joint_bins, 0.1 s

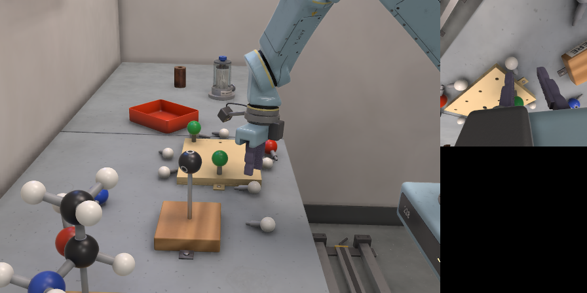R joints -19 43 -49 121 46 52 121, 479 -107 67, 5 10 -99, 44 89 11, 36. Torso joints 482. Base. Camera 554 819 475, 0 -93 -37, -100 -1 3

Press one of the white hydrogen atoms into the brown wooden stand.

128 131 124 127 125 135 140 127 128 128 128 128
